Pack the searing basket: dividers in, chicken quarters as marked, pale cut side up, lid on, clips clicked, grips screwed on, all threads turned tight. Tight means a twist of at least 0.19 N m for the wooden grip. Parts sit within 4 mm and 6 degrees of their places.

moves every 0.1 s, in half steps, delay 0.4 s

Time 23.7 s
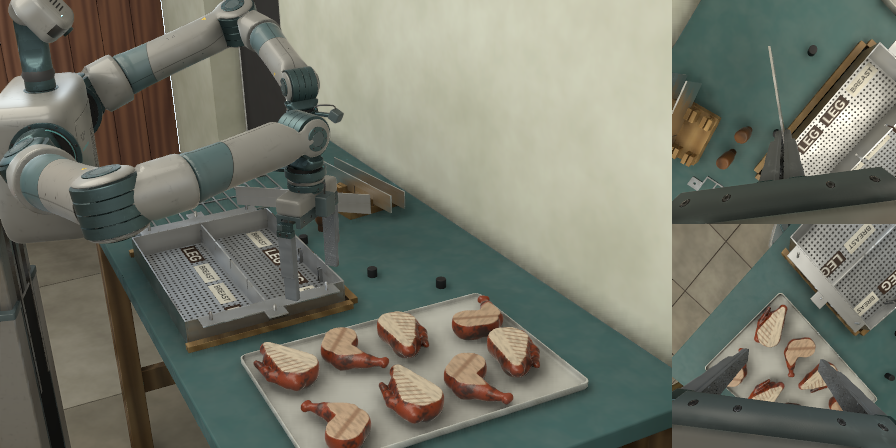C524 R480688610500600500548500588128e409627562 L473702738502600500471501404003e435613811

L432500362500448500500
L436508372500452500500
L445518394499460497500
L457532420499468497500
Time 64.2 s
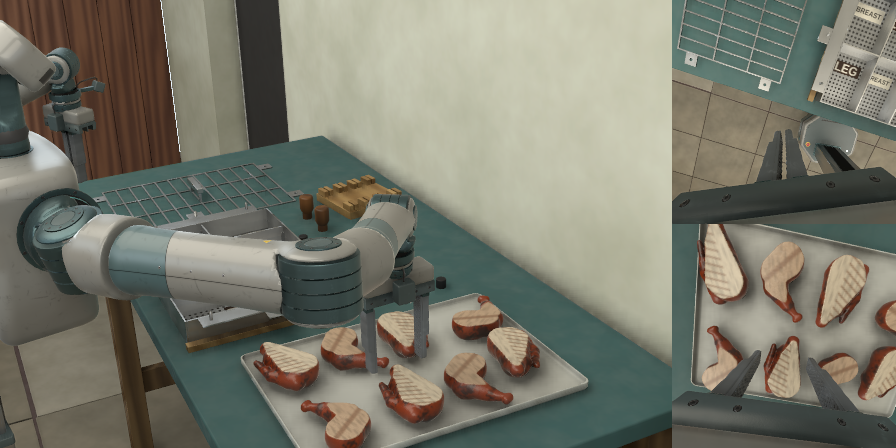C524 R514717586501600500590500543084e486635507 L343688751500600500577500437007e266657748

R498540499
R500528500
hold
R499506497
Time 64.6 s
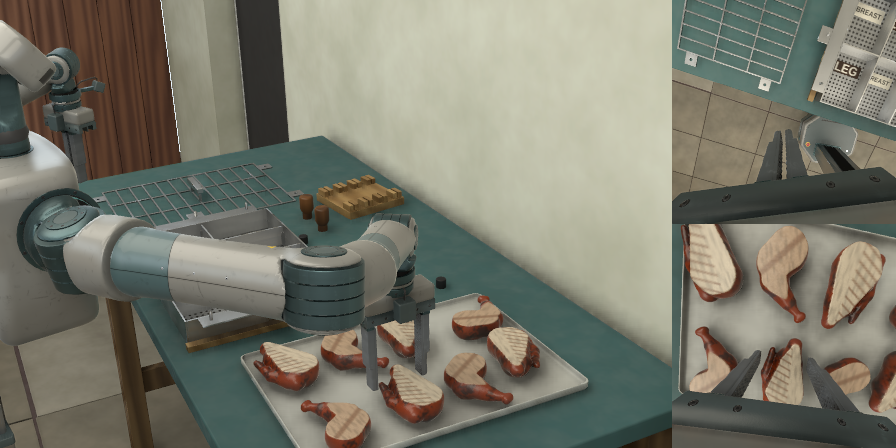C524 R514726586500600500590500543084e487638507 L343688751500600500577500437007e266657748

hold
hold
hold
R498498499500500500475
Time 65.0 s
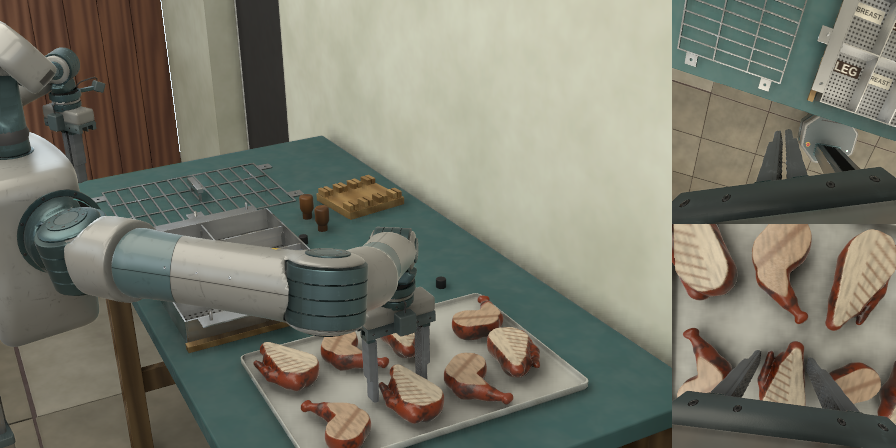C524 R514731586500600500590500543084e488639508 L343688751500600500577500437007e267658748

hold
hold
hold
R498496499
R498484499
